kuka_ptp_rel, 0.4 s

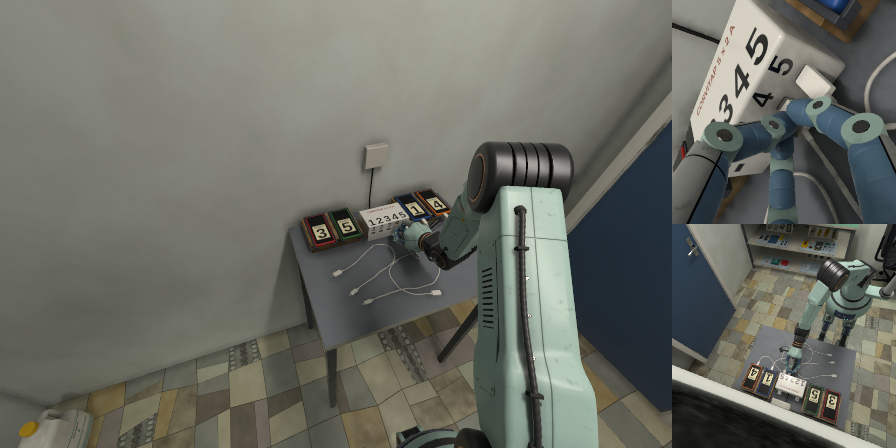R joints 30 46 110 141 48 15, 586 -237 57, 87 0 -50, -50 -1 -87, 1, tips 0 1 144, 11 4 147, -11 4 147. Torso joints 280. Base. Camera 48 184 713, 68 -23 -70, -32 -95 0

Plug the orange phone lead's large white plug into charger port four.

PTP_REL {A1 0.13, A2 0.63, A3 0.31, A4 0.80, A5 2.18, A6 -0.84}
GRIP(0.0)
